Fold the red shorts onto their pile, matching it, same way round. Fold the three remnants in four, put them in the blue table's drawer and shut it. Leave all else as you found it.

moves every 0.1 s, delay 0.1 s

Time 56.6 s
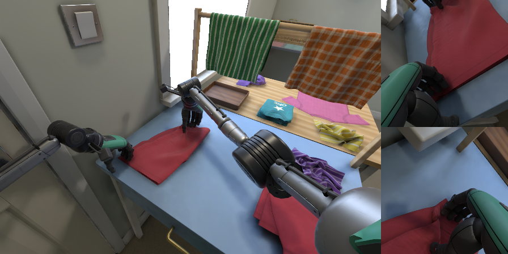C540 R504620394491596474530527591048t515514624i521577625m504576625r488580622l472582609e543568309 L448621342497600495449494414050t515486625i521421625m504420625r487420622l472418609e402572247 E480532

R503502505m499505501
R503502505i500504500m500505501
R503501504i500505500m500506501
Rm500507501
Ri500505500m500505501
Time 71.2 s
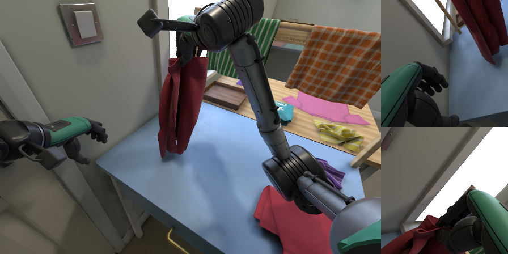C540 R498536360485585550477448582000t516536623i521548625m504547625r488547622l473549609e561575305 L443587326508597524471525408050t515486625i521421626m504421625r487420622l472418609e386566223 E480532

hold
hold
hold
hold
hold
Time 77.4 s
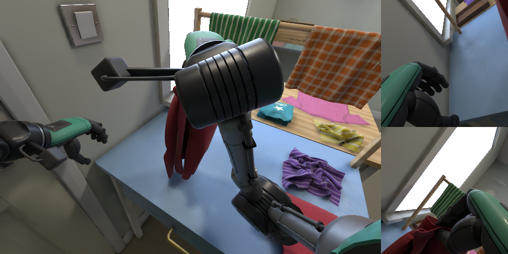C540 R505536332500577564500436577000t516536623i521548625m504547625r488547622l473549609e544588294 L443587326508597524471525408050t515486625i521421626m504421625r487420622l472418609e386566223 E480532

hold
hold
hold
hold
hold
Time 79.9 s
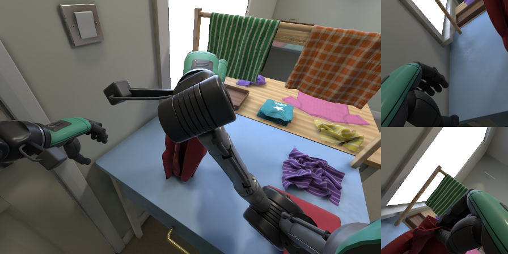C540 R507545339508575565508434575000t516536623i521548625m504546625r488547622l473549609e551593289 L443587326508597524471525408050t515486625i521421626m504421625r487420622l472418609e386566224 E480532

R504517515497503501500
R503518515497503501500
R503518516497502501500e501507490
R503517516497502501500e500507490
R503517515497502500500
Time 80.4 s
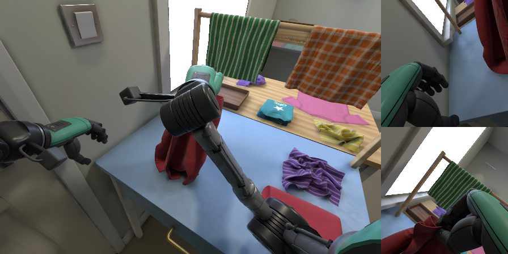C540 R509556348511580560514439578000t516536623i521548625m504546625r488547622l473549609e553597284 L443587326508597524471525408050t515486625i521421626m504421625r487420622l472418609e386566224 E480532

R504517515498503500500
R504516514498502501500
R502510508498501501500
hold
hold
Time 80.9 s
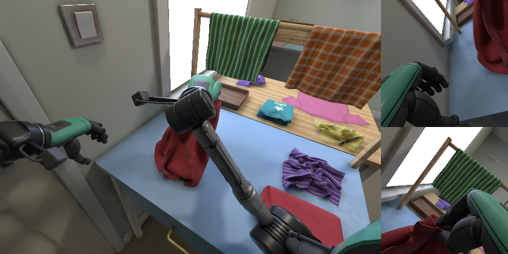C540 R510565355512583555518444581000t516536623i521548625m504546625r488547622l473549609e554599281 L443587326508597524471525408050t515486625i521421626m504421625r487420622l472418609e386566223 E480532

hold
R500499500
hold
hold
hold
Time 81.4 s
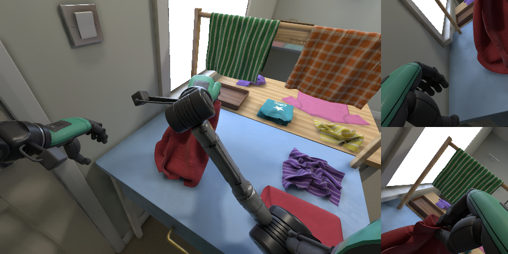C540 R510565355512583555518444581000t516536623i521548625m504546625r488547622l473549609e554599281 L443587326508597524471525408050t515486625i521421626m504421625r487420622l472418609e386566224 E480532

hold
hold
hold
hold
hold
Re509495508
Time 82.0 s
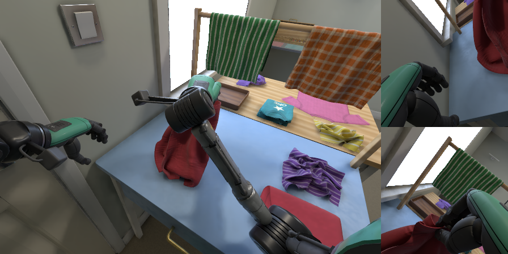C540 R510565355512583555518444581000t516536623i521548625m504546625r488547622l473549609e554599281 L443587326508597524471525408050t515486625i521421626m504421625r487420622l472418609e386566224 E480532

Re520488517
Re524484521
Re524482521
Re521482519
hold
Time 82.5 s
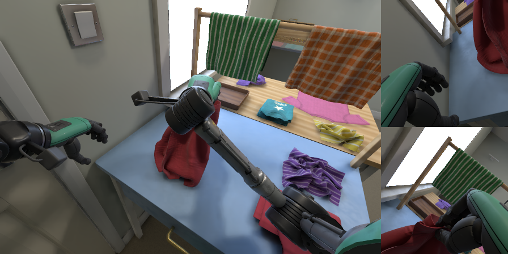C540 R510565355512582555518443580000t516536623i521548625m504546625r488547622l473549609e563593289 L443587326508597524471525408050t515486625i521421626m504421625r487420622l472418609e386566223 E480532

hold
hold
hold
R502506507499500500500e504499500
R503513514498500500500e507499498
R504516517497500500500
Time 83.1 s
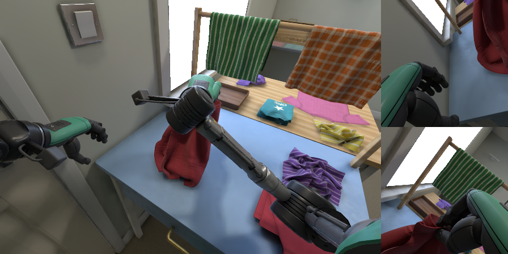C540 R511566357512583555518444581000t516536623i521548625m504546625r488547622l473549609e567590292 L443587326508597524471525408050t515486625i521421626m504421625r487420622l472418609e386566224 E480532

R504515517497500501500
R504515516498500501500
R504515516498500501500
R503515517498500501500
R503515517498500500500
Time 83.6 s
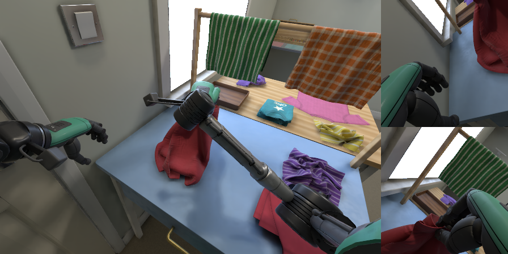C540 R513575366511586550519448584000t516536623i521548625m504546625r488547622l473549609e569591290 L443587326508597524471525408050t515486625i521421626m504421625r487420622l472418609e386566224 E480532

R504515516497499500500
R504515516497499501500
R504514517498500501500
R504514518497500501500
R504513518497500501500
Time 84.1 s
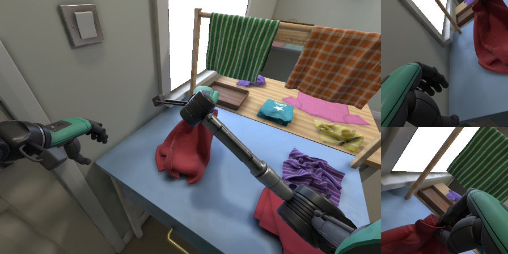C540 R515584375510588546519453586000t516536623i521548625m504546625r488547622l473549609e569591290 L443587326508597524471525408050t515486625i521421626m504421625r487420622l472418609e386566224 E480532

R504513518497500501500
R504514518497500500500
R504514518498500500500e500496505
R504514517498500501500
R504513518497500501500
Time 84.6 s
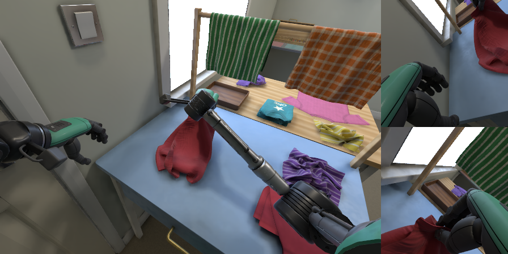C540 R517592385509591540519458589000t516536623i521548625m504546625r488547622l473549609e568590292 L443587326508597524471525408050t515486625i521421626m504421625r487420622l472418609e386566224 E480532

R504513518497500501500
R504514518497500501500
R505514520497500501500
R505514522496500501500
R505515522496500501500
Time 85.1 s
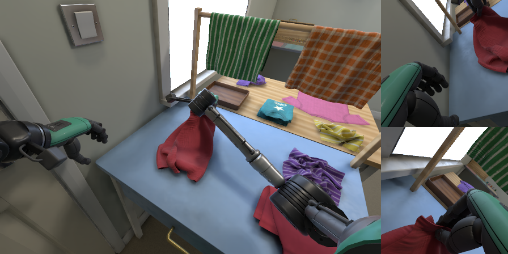C540 R519600395508593535520464591000t516536623i521548625m504546625r488547622l473549609e566587295 L443587326508597524471525408050t515486625i521421626m504421625r487420622l472418609e386566224 E480532

R504515522496500501500
R505515522497500501500
R505515522497500501500
R505513521496500501500
R505510521496500501500
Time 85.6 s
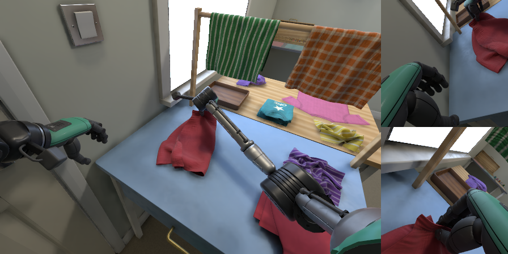C540 R522609407506596527520472594000t516536623i521548625m504546625r488547622l473549609e560583300 L443587326508597524471525408050t515486625i521421626m504421625r487420622l472418609e386566224 E480532

R504509520497500501500
R504508519497500500500
R502505511
hold
hold
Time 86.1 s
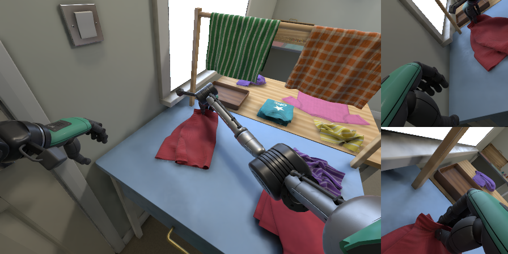C540 R524614416505598521521479595000t516536623i521548625m504546625r488547622l473549609e553575306 L443587326508597524471525408050t515486625i521421626m504421625r487420622l472418609e386566223 E480532

hold
hold
L518506505498504502500
L536512511495509503500
L543513514494512503500
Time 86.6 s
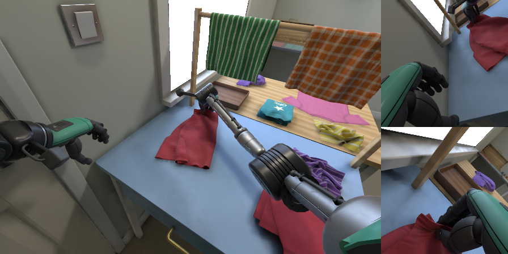C540 R524614416506598521521478595000t516536623i521548625m504546625r488547622l473549609e553575306 L446588327507597522468523408050t515486625i521421626m504421625r487420622l472418609e387567226 E480532

R501500501 L543513514494512503500
L543513513495512503500
L543512512495512504500
L543513512495512504500
L543513513495512503500
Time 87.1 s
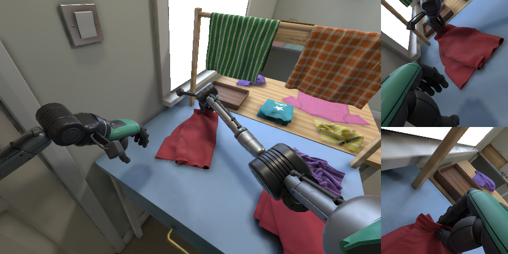C540 R524614416506598521521478595000t516536623i521548625m504546625r488547622l473549609e553575306 L469596334504599510447511416050t515486625i521421626m504421625r487420622l472418609e400571246 E480532

L542513513494512503500
L542513512495511503500
L538515512497509501500e530497522
L532517511500507500500
L529518510501507500500
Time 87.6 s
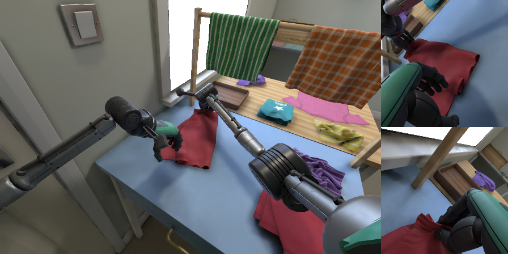C540 R524614416505598521521478595000t516536623i521548625m504546625r488547622l473549609e553575306 L492604340500600499430499428050t515486625i521421626m504421625r487420622l472418609e418569262 E480532

L529519510501507500500
L530519510500506499500
L528518509500505499500
L517516505501504500500
L505514501
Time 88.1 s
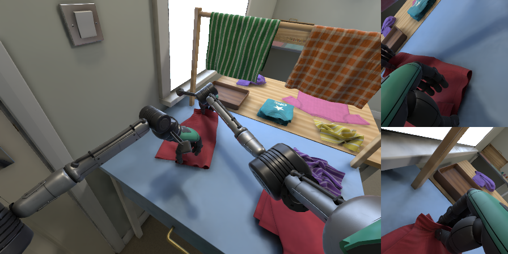C540 R524614416505598521521478595000t516536623i521548625m504546625r488547622l473549609e553575306 L508614346500600499422500437050t515486625i521421626m504421625r487420622l472418609e434570268 E480532

L499513500
L499511500
L500507500
hold
hold
